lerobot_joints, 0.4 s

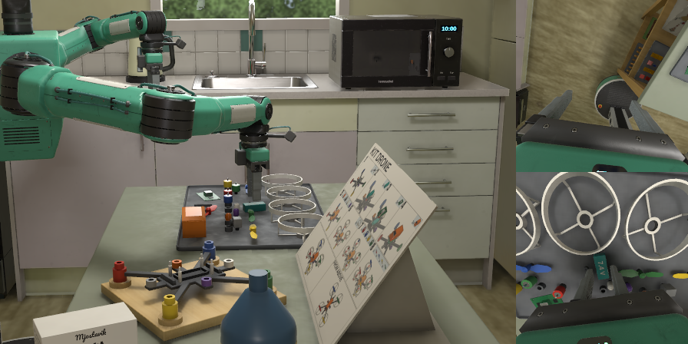R joints 83 49 -92 100 -96 84 50, 594 -262 837, 0 -1 -100, 4 -100 1, 32. L joints 107 65 -89 130 106 -98 66, 417 277 1023, 0 0 -100, 0 -100 0, 110. Torso joints 562. Base. Camera 158 -2013 1341, 24 94 -24, 97 -25 -1
{"right_j1.pos": 83.4, "right_j2.pos": 48.7, "right_j3.pos": -92.1, "right_j4.pos": 100.0, "right_j5.pos": -95.8, "right_j6.pos": 84.0, "right_j7.pos": 49.7, "right_grip.pos": 29, "left_j1.pos": 107.3, "left_j2.pos": 65.1, "left_j3.pos": -89.4, "left_j4.pos": 130.1, "left_j5.pos": 106.1, "left_j6.pos": -97.6, "left_j7.pos": 66.2, "left_grip.pos": 100, "t1.pos": 562.4, "forward.pos": 0.0, "left.pos": 0.0, "turn_left.pos": 0.0}

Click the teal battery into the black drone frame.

{"right_j1.pos": 81.2, "right_j2.pos": 48.3, "right_j3.pos": -92.8, "right_j4.pos": 99.2, "right_j5.pos": -97.6, "right_j6.pos": 81.9, "right_j7.pos": 49.6, "right_grip.pos": 29, "left_j1.pos": 107.3, "left_j2.pos": 65.1, "left_j3.pos": -89.4, "left_j4.pos": 130.2, "left_j5.pos": 106.1, "left_j6.pos": -97.5, "left_j7.pos": 66.3, "left_grip.pos": 100, "t1.pos": 562.8, "forward.pos": -0.1, "left.pos": 0.2, "turn_left.pos": 0.0}
